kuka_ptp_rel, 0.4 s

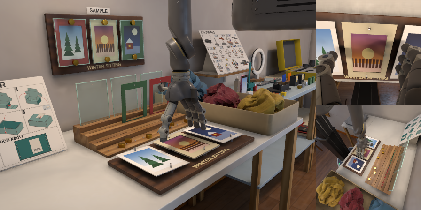R joints 24 59 2 124 33 -4 53, 403 -134 82, 0 0 -100, -28 -96 0, 150, tips 0 -88 176, 30 86 178, 0 86 178, -30 86 178. Torso joints 984. Camera 16 666 401, 50 -83 -25, -86 -51 -3

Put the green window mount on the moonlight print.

PTP_REL {A1 2.93, A2 -0.85, A3 2.51, A4 1.22, A5 -0.16, A6 -3.86, A7 0.49}
GRIP(147.3)
SET_thumb({thumb_x 0.0, thumb_y 3.7, thumb_z 0.9})
SET_index({index_x 0.0, index_y -1.7, index_z 0.4})
SET_middle({middle_x 0.0, middle_y -1.7, middle_z 0.4})
SET_ring({ring_x 0.0, ring_y -1.2, ring_z 0.4})
